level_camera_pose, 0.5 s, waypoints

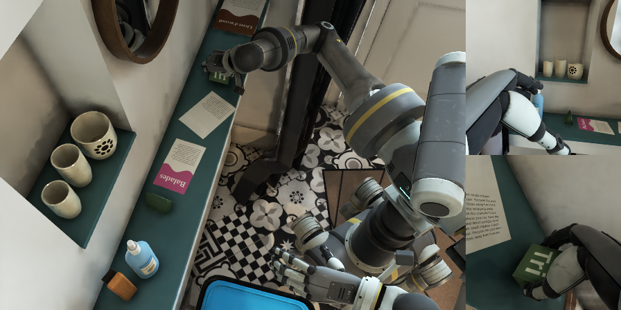R -36 917 795, 12 90 42, -96 0 29, 55, tips 13 7 105, 20 75 106, 5 75 105, -8 34 52, -17 33 47. L 120 695 197, -39 58 72, 91 38 19, 81, tips 13 10 103, 18 -89 104, 3 -89 105, -11 -90 102, -24 -88 86. Camera 954, 0 87 49, 100 0 0
R491729449512590542404500529055t500500500i500500500m500500500r500500500l500500500 L530674299461558572591538519081t500500500i500500500m500500500r500500500l500500500

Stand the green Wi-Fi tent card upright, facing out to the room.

R491726449512590542404500529041t500514499i500496500m500490499r500500498l500500498
